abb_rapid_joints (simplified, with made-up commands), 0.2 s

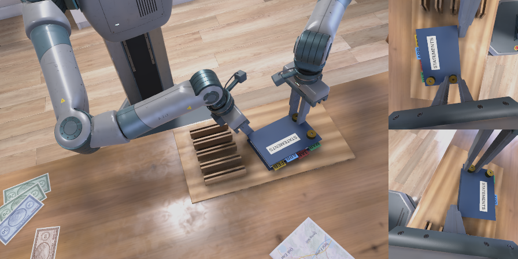R joints 69 9 -77 96 67 -75 -10, 575 162 27, 10 43 -90, 99 2 12, 0. L joints 81 50 -82 102 -96 92 -34, 609 304 55, 0 0 -100, -100 -9 0, 24. Torso joints 586. Base. Camera 1074 -148 868, -57 16 -81, 41 90 -11
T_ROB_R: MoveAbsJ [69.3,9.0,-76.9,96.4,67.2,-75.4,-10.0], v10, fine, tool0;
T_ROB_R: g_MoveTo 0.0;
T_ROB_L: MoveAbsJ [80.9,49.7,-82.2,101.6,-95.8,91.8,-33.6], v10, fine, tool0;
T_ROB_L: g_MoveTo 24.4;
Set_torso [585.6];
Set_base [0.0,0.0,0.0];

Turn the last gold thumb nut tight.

T_ROB_R: MoveAbsJ [69.5,9.0,-76.8,96.4,67.4,-75.5,-9.9], v10, fine, tool0;
T_ROB_L: MoveAbsJ [82.5,49.8,-84.2,101.6,-94.8,90.8,-69.0], v40, fine, tool0;
T_ROB_L: g_MoveTo 18.3;
Set_torso [583.6];
Set_base [0.0,0.1,0.0];
